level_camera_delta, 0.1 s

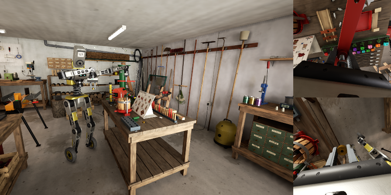R -605 247 1543, 0 100 0, -96 0 -29, 29. L -312 208 2133, -1 100 1, -6 -1 100, 32. Base. Camera 1346, 1 21 98, 100 -3 0

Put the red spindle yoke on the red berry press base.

R499500500500500500471 L499497500500500500490 B500500429
